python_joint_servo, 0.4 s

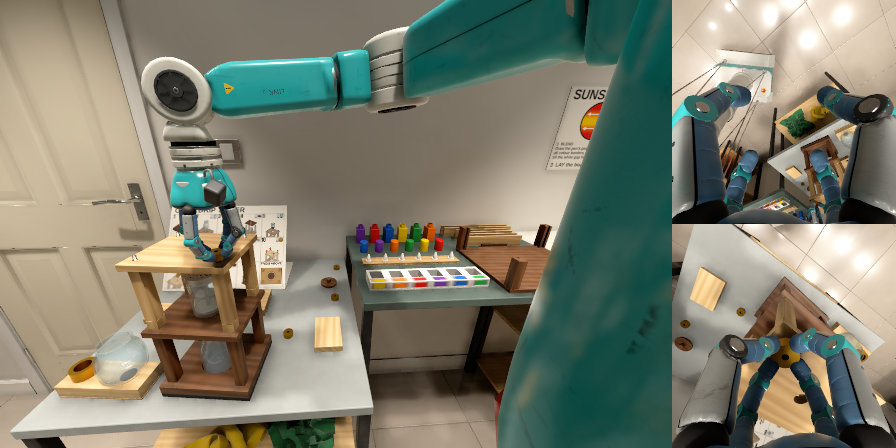R joints 79 49 -77 93 -91 83 -153, 485 -194 326, 0 -1 -100, 84 54 0, 18, tips 0 -14 123, 16 0 122, 0 18 122, -16 0 122. L joints 75 88 -41 129 -62 104 115, 307 320 527, 1 0 -100, 63 77 0, 77, tips 0 45 123, 45 0 123, 0 -46 123, -46 0 123. Torso joints 590. Base. Head -50 20. Camera 136 -71 485, 61 -72 -34, -77 -64 0
right.servo_j([1.379, 0.852, -1.351, 1.629, -1.585, 1.441, -2.663])
right.gripper.move(0.018)
right.move_thumb(0.000, -0.014, 0.123)
right.move_index(0.016, 0.000, 0.122)
right.move_middle(0.000, 0.018, 0.122)
right.move_ring(-0.016, 0.000, 0.122)
left.servo_j([1.309, 1.541, -0.722, 2.251, -1.091, 1.813, 2.002])
left.gripper.move(0.077)
left.move_thumb(0.000, 0.045, 0.123)
left.move_index(0.045, 0.000, 0.123)
left.move_middle(0.000, -0.046, 0.123)
left.move_ring(-0.046, 0.000, 0.123)
torso.move(0.590)
base.move(0.000, 0.000, 0.000)
head.move(-0.871, 0.348)

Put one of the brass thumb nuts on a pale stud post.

right.servo_j([1.371, 0.851, -1.355, 1.630, -1.593, 1.434, -2.663])
right.gripper.move(0.003)
right.move_thumb(0.000, 0.017, 0.098)
right.move_index(-0.023, 0.000, 0.086)
right.move_middle(0.000, -0.024, 0.085)
right.move_ring(0.024, 0.001, 0.084)
left.servo_j([1.309, 1.540, -0.722, 2.250, -1.091, 1.813, 2.002])
left.gripper.move(0.078)
